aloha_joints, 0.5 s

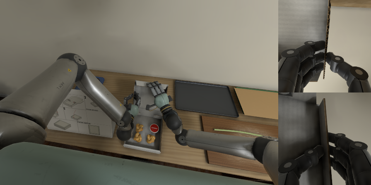R joints 39 36 -100 104 57 -10 35, 558 3 224, 83 54 11, -13 -1 99, 0, tips 0 -9 142, 23 9 148, 0 5 146, -23 2 144. L joints 79 13 -141 115 -35 -111 81, 512 103 157, 99 0 -16, 1 100 4, 0, tips 0 9 145, 23 -6 146, 0 -6 146, -23 -5 146. Torso joints 931. Base. Head 9 54. Camera 128 11 747, 57 9 -82, 15 -99 0
[1.377, 0.235, -2.455, 2.000, -0.606, -1.938, 1.414, 0.00, 0.000, 0.009, 0.145, 0.023, -0.006, 0.146, 0.000, -0.006, 0.146, -0.023, -0.005, 0.146, 0.684, 0.632, -1.743, 1.819, 0.999, -0.171, 0.609, 0.00, 0.000, -0.009, 0.142, 0.023, 0.009, 0.148, 0.000, 0.005, 0.146, -0.023, 0.002, 0.144, 0.931, 0.000, 0.000, 0.000, 0.150, 0.950]

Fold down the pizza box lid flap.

[1.379, 0.235, -2.453, 2.000, -0.605, -1.940, 1.415, 0.00, 0.000, -0.016, 0.132, 0.023, 0.006, 0.140, 0.000, 0.015, 0.134, -0.023, 0.015, 0.135, 0.968, 0.800, -1.597, 2.116, 0.151, -0.726, 1.428, 0.00, 0.000, 0.006, 0.135, 0.023, -0.011, 0.138, 0.000, -0.010, 0.138, -0.023, -0.009, 0.138, 0.931, 0.000, 0.000, 0.000, 0.150, 0.950]
